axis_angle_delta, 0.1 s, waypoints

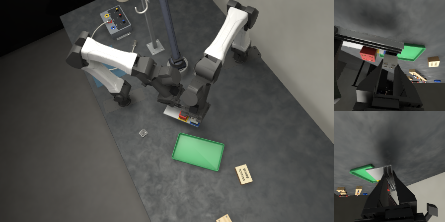R 214 -101 100, 36 35 -86, -71 71 -1, 19. L 320 -37 127, 35 -38 -86, 71 71 -2, 31. Camera 708 -185 1117, -42 5 -91, 34 94 -11

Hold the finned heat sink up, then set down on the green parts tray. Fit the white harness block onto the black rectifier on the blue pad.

right position: 0.0 -0.2 -0.1; gripper: 0.9
left position: -0.1 -0.1 -0.3; gripper: 2.2
